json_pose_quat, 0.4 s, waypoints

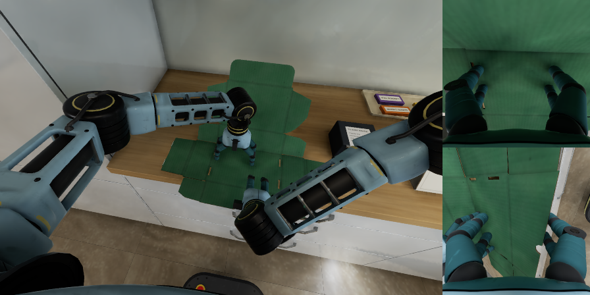R 369 -39 23, 61 -2 -79, -79 3 -61, 87, tips 19 -52 131, 19 51 132, -19 51 132, -19 -52 131. L 511 34 15, 0 0 -100, -1 -100 0, 103, tips 18 59 131, 19 -60 131, -19 -60 131, -19 59 131. Base. Head 10 53. Camera 123 13 566, 60 11 -80, 17 -98 0
{"right": {"position": [0.369, -0.039, 0.023], "rotation": [0.226, -0.659, 0.679, -0.231], "gripper": 0.087, "thumb": [0.019, -0.052, 0.131], "index": [0.019, 0.051, 0.132], "middle": [-0.019, 0.051, 0.132], "ring": [-0.019, -0.052, 0.131]}, "left": {"position": [0.511, 0.034, 0.015], "rotation": [0.001, 1.000, -0.007, 0.001], "gripper": 0.103, "thumb": [0.018, 0.059, 0.131], "index": [0.019, -0.060, 0.131], "middle": [-0.019, -0.060, 0.131], "ring": [-0.019, 0.059, 0.131]}, "base": [0.000, 0.000, 0.000], "head": [0.176, 0.920]}

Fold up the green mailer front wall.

{"right": {"position": [0.398, -0.048, 0.080], "rotation": [0.220, -0.668, 0.676, -0.221], "gripper": 0.074, "thumb": [0.019, -0.042, 0.132], "index": [0.019, 0.038, 0.133], "middle": [-0.019, 0.038, 0.133], "ring": [-0.019, -0.036, 0.132]}, "left": {"position": [0.511, 0.036, 0.007], "rotation": [0.000, 1.000, -0.005, 0.000], "gripper": 0.101, "thumb": [0.019, 0.059, 0.131], "index": [0.019, -0.058, 0.132], "middle": [-0.019, -0.059, 0.132]}, "head": [0.171, 0.910]}
